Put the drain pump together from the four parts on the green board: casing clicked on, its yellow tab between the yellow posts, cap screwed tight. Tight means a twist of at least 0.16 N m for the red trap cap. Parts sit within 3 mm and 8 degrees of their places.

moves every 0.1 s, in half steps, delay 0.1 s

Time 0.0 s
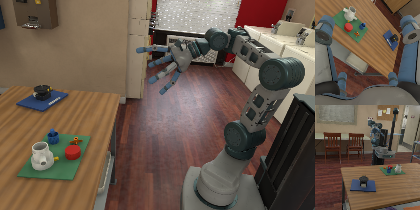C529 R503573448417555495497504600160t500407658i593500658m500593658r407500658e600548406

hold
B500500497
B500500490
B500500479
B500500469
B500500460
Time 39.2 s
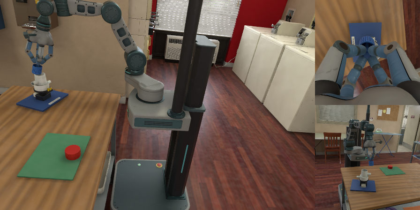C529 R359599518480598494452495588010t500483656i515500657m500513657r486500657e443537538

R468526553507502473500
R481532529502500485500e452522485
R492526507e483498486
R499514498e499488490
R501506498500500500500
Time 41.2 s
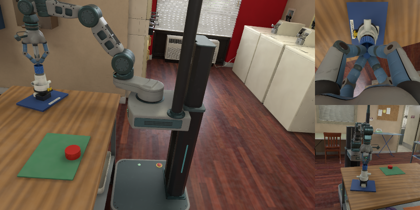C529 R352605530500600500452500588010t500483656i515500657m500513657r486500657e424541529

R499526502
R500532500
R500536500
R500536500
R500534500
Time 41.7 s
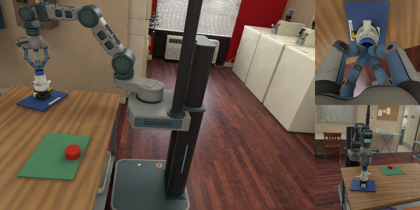C529 R352612530500600500452500588010t500483656i515500657m500513657r486500657e424542530

R502528499
R500522500
R501514502
R501510502
hold
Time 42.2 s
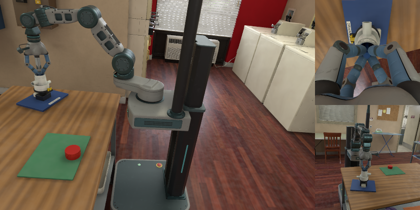C529 R352619531500600500452500588010t500483656i515500657m500513657r486500657e423542530

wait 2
R500500500t500506497i489500494m500488494r511500494
Rt500500501i499500500m500501500r499500500
R500500500500502500500t500498500i502500500m500502500r498500500
Rt500498500i503500500m500503500r498500500
R500498500t500498499
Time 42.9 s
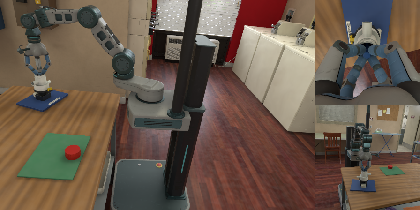C529 R352620531500600500453500588015t500481657i517500657m500515658r483500657e423542530

R500494500t500500499i500500499m500499499r501500499
R500486500t500488500i512500500m500515500r487500500
R501476498501498502500t500476501i524500500m500527500r475500500
R509466483500492506500t500473501i529500501m500531500r471500501
R521462465500486515500r479500500
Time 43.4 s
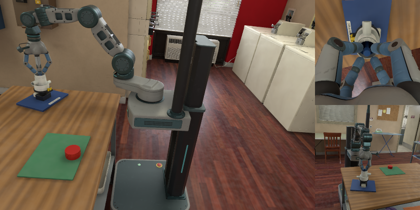C529 R352617531500600500452500588039t500469657i527500657m500527658r473500657e424542530

R537470441500478527500
R552486422498472536500
R561500411496466541500
R562508408495460545500
R566516407494456543500
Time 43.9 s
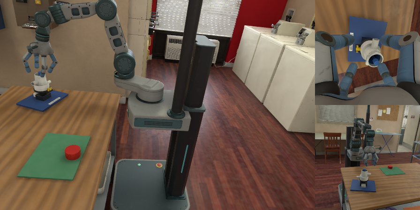C529 R361612514474597497437486576078t500451657i548500658m500549657r452500657e447530528

R568522407495454539500
R568526405498450528500
R569528404503446516500
R569530402510444505500
R569532402515442500500
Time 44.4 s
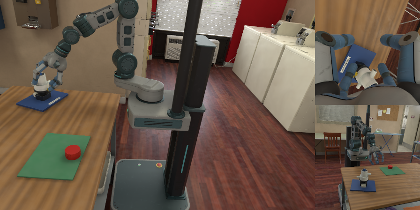C529 R378617489452585478417465544078t500451657i548500658m500549657r452500657e467527531

R569532404518442497500
R572532405518442497500
R574534407516444497500
R574536407515444500500
R575536409511446501500
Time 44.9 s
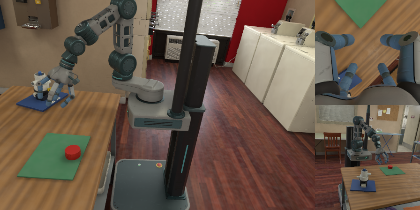C529 R397625463467589469408462491078t500451657i548500658m500549657r452500657e463527524

R575536409507450502500
R576536411505452503500
R577536414505456503500
R571532424503464503500
R562528436501474502500
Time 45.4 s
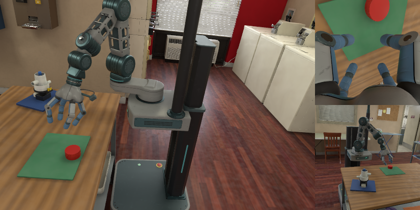C529 R419636437481591464424463446078t500451657i548500658m500549657r452500657e458528506

R548524450500482500500
R535518463499486498500
R519508480
R508502493
R502500499500500500500
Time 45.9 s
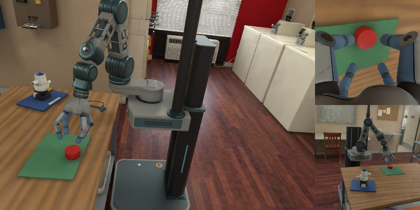C529 R429641427486591462432463436078t500451657i548500658m500549657r452500657e457529498

hold
hold
R498518488521500492500
R500536473543500483500
R502548464554500480500
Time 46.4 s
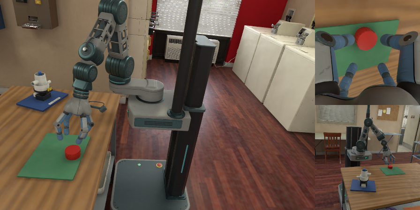C529 R429643426489595471431472433078t500451657i548500658m500549657r452500657e454531488

R502550470551500483500
R500544485532500488500
R499538496513500496500t500505500i495500500m500495500r505500500
R501526502
R501516502t500505500i494500500m500495500r505500500
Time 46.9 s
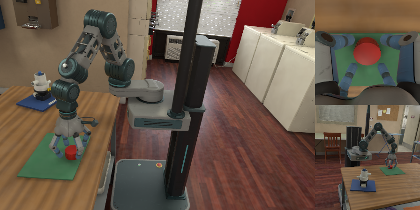C529 R430655422500600501430501429074t500454657i546500658m500547657r454500657e449539468

R500508500t500505500i494500500m500495500r505500500
Rt500505500i494500500m500495500r505500500
Rt500505500i494500500m500495500r505500500
Rt500505500i494500500m500495500r505500500
Rt500505500i494500500m500495500r505500500
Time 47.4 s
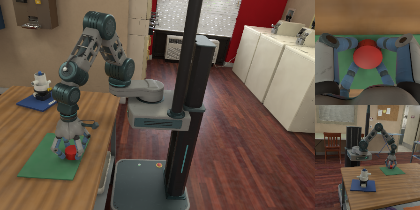C529 R430656422500600500430500429059t500461657i538500658m500540657r461500657e449540468

Rt500502500i499500500m500495500r501500500
R500500500t500504499i492500497m500493498r507500498
Rt500512496i479500492m500481493r520500493
Rt500520491i468500485m500469486r532500486
R500492500t500522490i466500483m500467484r534500484
R500480500t500521491i467500484
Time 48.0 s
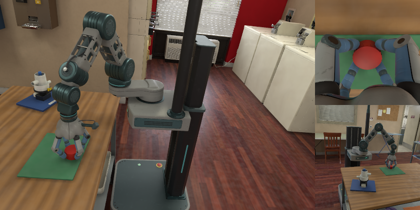C529 R430656422500600500430500429052t500465656i535500657m500536657r463500657e449539468

R493466504498496501500t500520492
R483452511494492502500
R462440526489484505500
R440432543484474511500
R422434559480466518500
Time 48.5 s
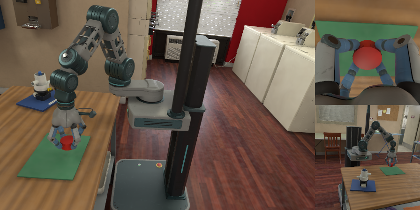C529 R422643426496600493439492421052t500465656i535500657m500536657r463500657e451533482

R413438566476462526500
R414444569477460536500
R417450571480458544500
R420454574487458548500
R420456576498458549500
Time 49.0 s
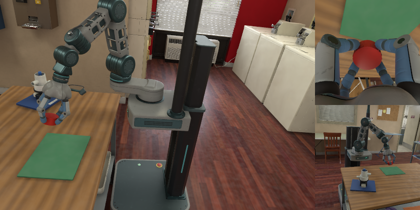C529 R401629442474592471474464410052t500465656i535500657m500536657r463500657e454529505

R422456580510458547500
R424458581521458542500
R425458585530458537500
R426460589537458533500
R429462592541458525500
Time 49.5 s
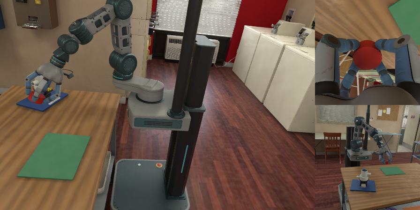C529 R381618464453583469523478405052t500465656i535500657m500536657r463500657e459527522

R432464595543458518500
R435466599544458508500
R440466601546458495500
R444470605545458482500
R448474605540458473500
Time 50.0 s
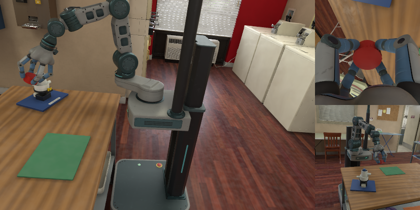C529 R364609490457589485559515421052t500465656i535500657m500536657r463500657e456528527

R453480610534460467500
R459484614526462463500
R464494611521464465500
R472508602514470469500
R482522580507476475500
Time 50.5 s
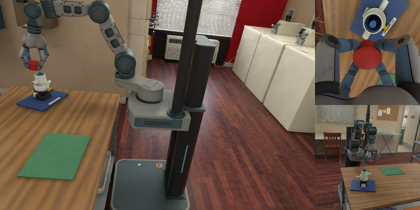C529 R354605520489599498587509451052t500465656i535500657m500536657r463500657e435535528

R489534555503482482500
R495536531502490491500
R497526511
R501514502502500499500
hold
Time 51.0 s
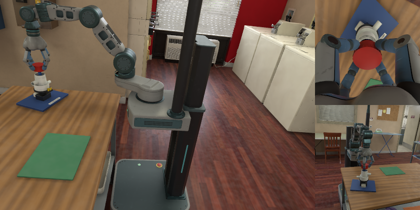C529 R352612530500600500592500461052t500465656i535500657m500536657r463500657e424542532

hold
Rt500519493i468501485m499467484r534501484
hold
R499502498
R499510498
R499520498
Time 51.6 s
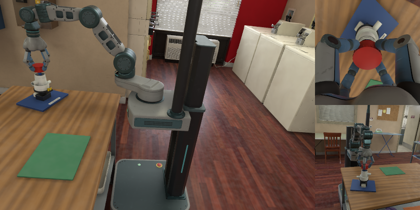C529 R352613530500600500592500461052t500465656i535500657m500536657r463500657e424543531

R500522500i468501485m499467484r534501484
R500518500i468501485m499467484r534501484
R502514499i468501485m499467484r534501484
R500512500i468501485m499467484r534501484
R500508500i468501485m499467484r534501484
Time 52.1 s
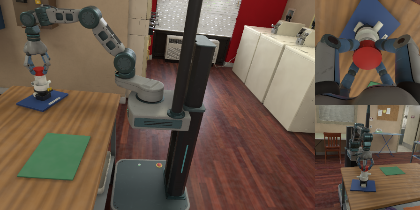C529 R352618530500600500592500461052t500465656i535500657m500536657r463500657e424543532

R500508500i468501485m499467484r534501484
R501510502i468501485m499467484r534501484
R501512502i468501485m498467484r534501484
Rm498467484r534501484
Ri468501486m498467484r534501484
